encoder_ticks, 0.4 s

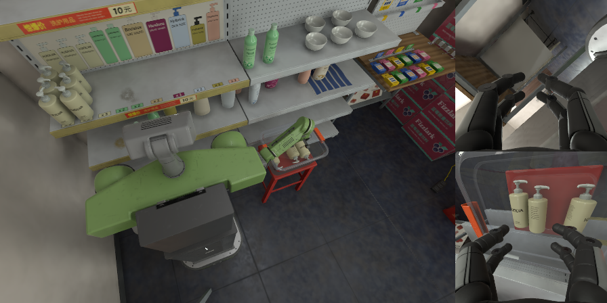R joints 77 -6 71 51 49 -123 -124, 218 -693 755, 17 -26 -95, 0 97 -26, 71, tips 18 -43 147, 18 43 147, -18 43 147, -18 -43 147. L joints 1 -25 25 31 114 143 -105, -67 234 452, -97 14 -19, 4 -71 -71, 20, tips 18 18 146, 18 -18 147, -18 -18 147, -18 18 147. Torso joints 513. Base. Camera -270 -66 1863, 44 -16 -88, -34 -94 0
2929,1979,2859,2624,2604,652,632,71,18,-43,147,18,43,147,-18,43,147,-18,-43,147,2061,1768,2333,2402,3349,3670,853,20,18,18,146,18,-18,147,-18,-18,147,-18,18,147,513,0,0,2048

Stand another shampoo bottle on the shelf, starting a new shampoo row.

2915,1984,2794,2634,2554,730,596,71,18,-44,147,18,43,147,-18,43,147,-18,-43,147,2060,1768,2334,2402,3349,3671,853,19,18,18,146,18,-17,146,-18,-18,147,-18,18,146,513,0,0,2048
